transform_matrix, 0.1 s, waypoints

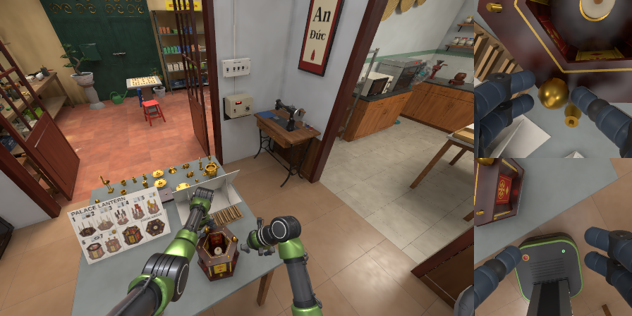R 463 -129 1096, 17 -2 -99, -9 -100 0, 53, tips 0 -36 145, 12 35 146, -12 34 146. L 644 87 985, 17 -13 -98, -78 58 -22, 31, tips 0 24 146, 12 -23 146, -12 -24 147. Base. Head -6 38. Camera 121 -10 1841, 78 -9 -62, -11 -99 0
right matrix: 0.981 -0.092 0.169 0.463 -0.090 -0.996 -0.019 -0.129 0.170 0.003 -0.985 1.096; gripper: 0.053; thumb: 0.000 -0.036 0.145; index: 0.012 0.035 0.146; middle: -0.012 0.034 0.146
left matrix: -0.596 -0.784 0.174 0.644 -0.803 0.582 -0.128 0.087 -0.001 -0.216 -0.976 0.985; gripper: 0.031; thumb: 0.000 0.024 0.146; index: 0.012 -0.023 0.146; middle: -0.012 -0.024 0.147
base: 0.000 0.000 0.000
head: -0.110 0.660

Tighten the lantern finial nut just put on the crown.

right matrix: 0.981 -0.092 0.169 0.463 -0.090 -0.996 -0.020 -0.128 0.170 0.004 -0.985 1.096; index: 0.012 0.035 0.147; middle: -0.012 0.035 0.146
left matrix: -0.011 -0.978 0.208 0.644 -1.000 0.011 -0.002 0.087 0.000 -0.208 -0.978 0.985; thumb: 0.000 0.025 0.146; index: 0.012 -0.024 0.146
base: 0.000 0.001 0.000
